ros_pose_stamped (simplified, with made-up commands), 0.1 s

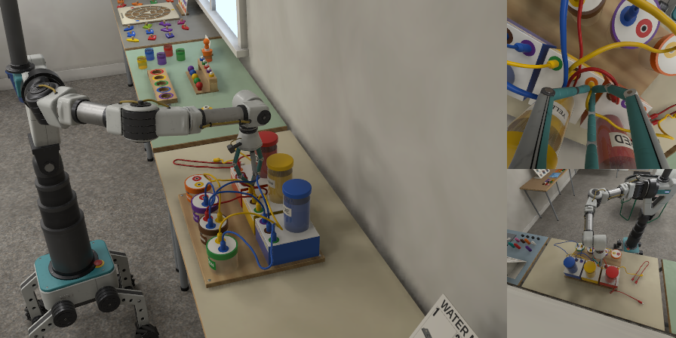R 598 -468 143, 0 0 -100, 15 99 0, 4, tips 0 -10 199, 6 4 199, -7 4 199. Base. Camera -43 -1940 1224, 34 77 -54, 91 -42 -3
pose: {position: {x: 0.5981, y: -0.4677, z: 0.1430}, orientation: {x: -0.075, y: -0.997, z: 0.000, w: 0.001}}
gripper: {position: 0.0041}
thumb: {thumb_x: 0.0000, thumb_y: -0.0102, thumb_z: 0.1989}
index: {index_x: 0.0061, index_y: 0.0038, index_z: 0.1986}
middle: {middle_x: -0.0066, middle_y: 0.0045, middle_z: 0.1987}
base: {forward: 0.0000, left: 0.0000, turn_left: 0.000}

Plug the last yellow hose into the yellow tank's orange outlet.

pose: {position: {x: 0.5953, y: -0.4705, z: 0.1277}, orientation: {x: -0.075, y: -0.997, z: 0.000, w: 0.001}}
gripper: {position: 0.0000}
thumb: {thumb_x: 0.0000, thumb_y: -0.0051, thumb_z: 0.1974}
index: {index_x: -0.0003, index_y: 0.0000, index_z: 0.1963}
middle: {middle_x: -0.0005, middle_y: -0.0003, middle_z: 0.1964}
